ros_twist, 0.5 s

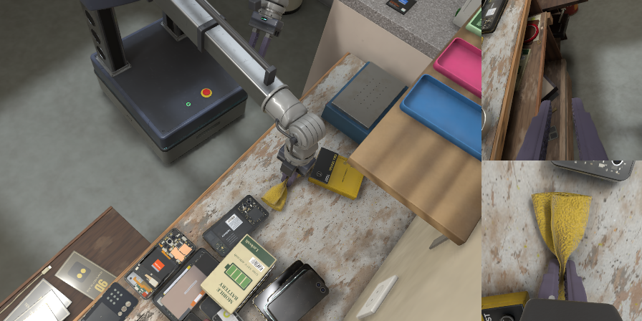R 851 -194 773, 0 0 -100, -98 -19 0, 6. L 548 -68 844, 30 -65 -70, -95 -22 -20, 24. Camera 1074 -638 1740, -31 35 -88, 65 76 7

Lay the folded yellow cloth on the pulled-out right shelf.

right_twist: {linear: {x: -0.002, y: 0.000, z: 0.032}, angular: {x: 0.00, y: 0.00, z: 0.00}}
right_gripper: {position: 0.006}
left_twist: {linear: {x: 0.001, y: 0.000, z: 0.032}, angular: {x: 0.00, y: 0.00, z: 0.00}}
left_gripper: {position: 0.024}
